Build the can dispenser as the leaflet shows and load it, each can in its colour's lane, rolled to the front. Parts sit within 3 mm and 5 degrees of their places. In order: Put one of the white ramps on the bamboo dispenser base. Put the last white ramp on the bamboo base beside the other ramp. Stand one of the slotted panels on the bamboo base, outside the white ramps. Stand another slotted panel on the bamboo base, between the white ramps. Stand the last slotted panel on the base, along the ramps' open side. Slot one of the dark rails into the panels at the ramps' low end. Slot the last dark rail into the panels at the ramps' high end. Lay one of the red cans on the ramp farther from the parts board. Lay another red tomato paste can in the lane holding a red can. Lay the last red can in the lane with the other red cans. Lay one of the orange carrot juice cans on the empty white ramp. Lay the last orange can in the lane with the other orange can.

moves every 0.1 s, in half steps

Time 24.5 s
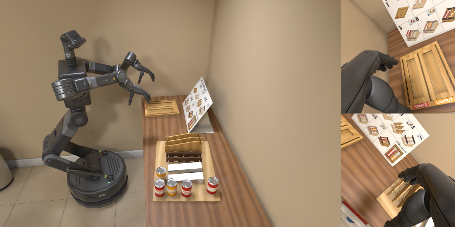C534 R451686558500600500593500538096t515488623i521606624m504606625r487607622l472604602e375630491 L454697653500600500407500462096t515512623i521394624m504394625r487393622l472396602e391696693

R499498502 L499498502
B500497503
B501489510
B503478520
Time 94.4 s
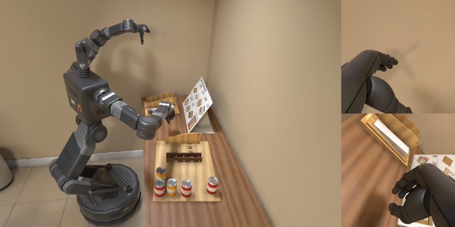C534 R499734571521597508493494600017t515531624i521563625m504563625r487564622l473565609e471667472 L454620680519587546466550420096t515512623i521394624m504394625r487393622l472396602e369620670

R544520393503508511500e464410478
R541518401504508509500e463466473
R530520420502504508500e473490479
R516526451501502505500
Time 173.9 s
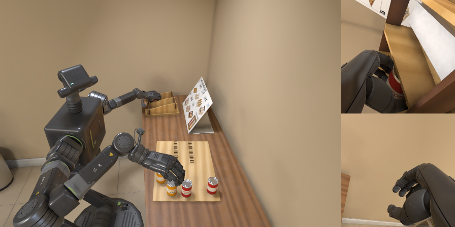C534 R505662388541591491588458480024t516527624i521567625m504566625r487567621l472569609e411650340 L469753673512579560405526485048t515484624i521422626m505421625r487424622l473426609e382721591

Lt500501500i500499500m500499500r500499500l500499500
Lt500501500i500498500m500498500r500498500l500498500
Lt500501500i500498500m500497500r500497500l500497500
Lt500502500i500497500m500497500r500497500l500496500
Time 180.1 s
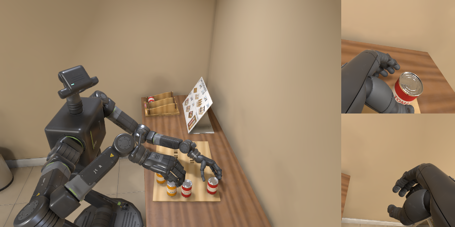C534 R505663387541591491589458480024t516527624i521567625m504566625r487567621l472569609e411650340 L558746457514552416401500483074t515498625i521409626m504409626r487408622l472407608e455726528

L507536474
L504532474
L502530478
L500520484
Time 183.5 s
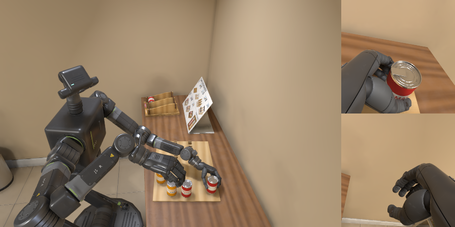C534 R505663387541591491589458480024t516527624i521567625m504566625r487567621l472569609e411650340 L559752452515552416402500483045t516485624i521426625m504424626r487424622l472429609e457725523

L478440559512500500500t500476495
L467448592518498501500i500511498e481518582
L462452606521498501500t500477496i500510498m501509498e485506603
L459460613522498502500e482504599
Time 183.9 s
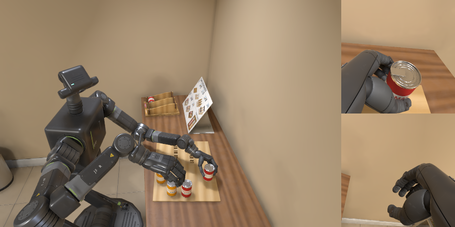C534 R505662387541591491589458480024t516527624i521567625m504566625r487567621l472569609e411650340 L554742467516561422402501481046t515485624i521426625m504424626r488424622l472429609e453728537

L460462612524500503500
L459460611524500503500
L458458612524500503500
L458460612524498503500
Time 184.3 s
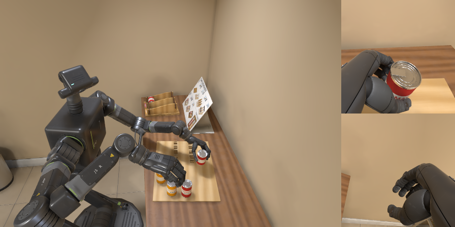C534 R505663387541591491589458480024t516527624i521567625m504566625r487567621l472569609e411650340 L546736489515573433402503480046t515486624i521426625m504424626r488424622l472429609e449727554

L459460613524498503500
L459460613524500503500
L461460614524500503500
L459464613524500503500
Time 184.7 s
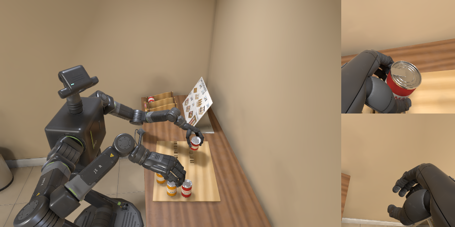C534 R505663387541591491589458480024t516527624i521567625m504566625r487567621l472569609e411650340 L538729511515583446402504479046t515486624i521426625m504424626r488424622l472429609e444723570

L459466613522498502500
L458468615522498502500
L458470615524498503500
L458474615524498503500
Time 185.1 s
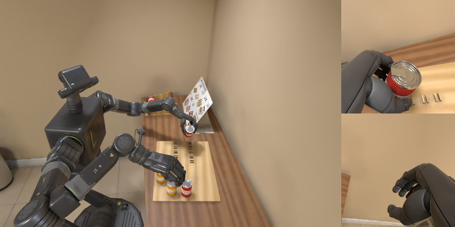C534 R505663387541591491589458480024t516527624i521567625m504566625r487567621l472569609e411650340 L530724534515590460403507479046t515486624i521426625m504424626r488424622l472429609e437715584

L459478613522498502500e449448569
L459480613522498502500
L459480613522498502500
L458484615522498502500
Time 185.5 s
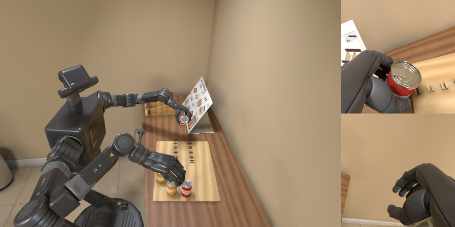C534 R505662387541591491589458480024t516527624i521567625m504566625r487567621l472569609e411650340 L522720556514596474403509478046t515486624i521426625m504424626r488424622l472429609e426705597

L458488615523498500500
L458492615523496500500
L458494615522496502500
L459496613522498502500e430446530
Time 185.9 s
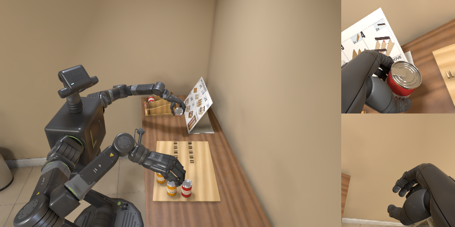C534 R505662387541591491589458480024t516527624i521567625m504566625r487567621l472569609e411650340 L514719580514598489403512478046t515486624i521426625m504424626r488424622l472429609e411692607

L460498612522498502500e443496510
L460504612522498499500e447534496
L460506616522496499500
L457508617522496499500
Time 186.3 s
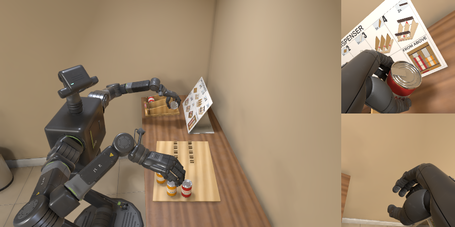C534 R505662387541591491588458480024t516527624i521567625m504566625r487567621l472569609e411650340 L506720602515599504403515479046t515486624i521426625m504424626r488424622l472429609e400694607

L458508615521496501500
L458512615521498501500
L459514613521498501500
L460516612522498499500
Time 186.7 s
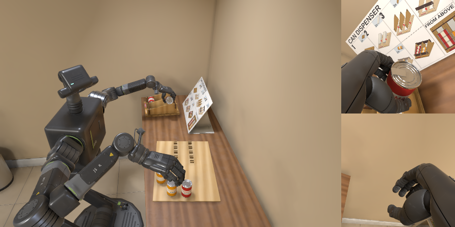C534 R505662388541591491588458480024t516527624i521567625m504566625r487567621l472569609e411650340 L498723626514597517404518479046t515486624i521426625m504424626r488424622l472429609e393701605

L462516610522496499500
L460516612522496499500e477506495
L459514613522496499500
L460514612520498498500t501476496i499510498m500510497r500504499
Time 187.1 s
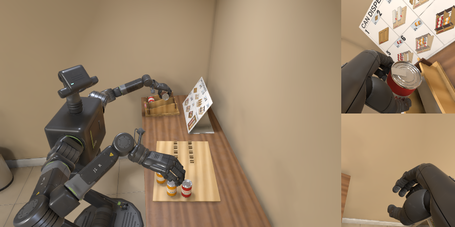C534 R505662388541591491588458480024t516527624i521567625m504566625r487567621l472569609e411650340 L490726649515594531404522480046t515486624i521426625m504424626r488424622l472429609e389703604

L462514610519498500500
L463514604519498500500
L467512592519498500500
L476516570514498499500
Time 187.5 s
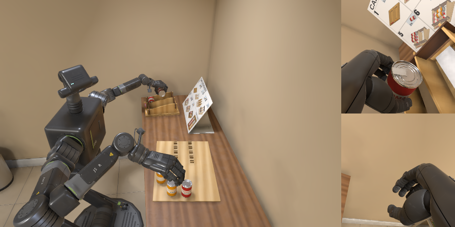C534 R505662388541591491588458480024t516527624i521567625m504566625r487567621l472569609e411650340 L482730670515590542405524482046t517486625i521426625m504424626r487425621l472429609e389702604

L487518541t500475495i500511498
L495514516504498500500
hold
hold
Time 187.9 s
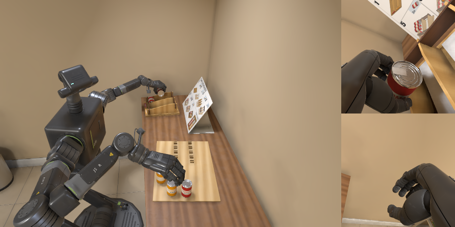C534 R505662388541591491588458480024t516527624i521567625m504566625r487567621l472569609e411650340 L480733676514588546405525481045t517486625i521426625m504424626r487425621l472429609e390703604

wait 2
Lt499475495i499511498
hold
L503498495
L504498493
hold
